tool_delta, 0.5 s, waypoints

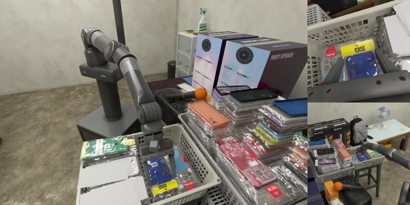R 16 494 303, 17 82 -55, -95 -1 -31, 79. Camera 715, -1 53 85, 100 3 0

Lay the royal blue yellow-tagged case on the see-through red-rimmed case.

R489503516499500500494
